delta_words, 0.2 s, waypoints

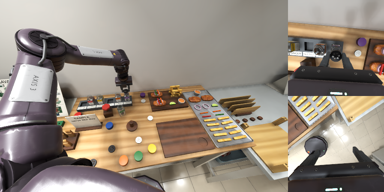R 580 351 31, 0 100 0, 94 0 -34, 110. L -141 484 556, -3 99 17, 99 0 15, 38. Base. Head 20 44. Camera 619, 0 70 71, 100 0 0

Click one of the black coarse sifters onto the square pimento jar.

R left 1 near 1 tipaway 0 L down 6 away 3 tipaway 0 close 18 B500500500
